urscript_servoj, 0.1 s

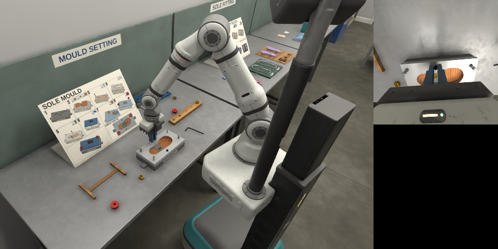R joints -39 29 120 0 31 -154, 410 281 67, 0 0 -100, 21 -98 0, 9. Torso joints 478. Base. Camera -323 750 885, 56 -52 -64, -64 -77 6
servoj([-0.6760, 0.5125, 2.0966, 0.0065, 0.5359, -2.6824])
rq_move(235)
set_torso([0.478])
set_base([0.000, 0.000, 0.0000])

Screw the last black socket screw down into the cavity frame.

servoj([-0.6759, 0.5261, 2.0969, 0.0067, 0.5217, -2.6827])
rq_move(255)
set_base([0.000, 0.000, 0.0003])
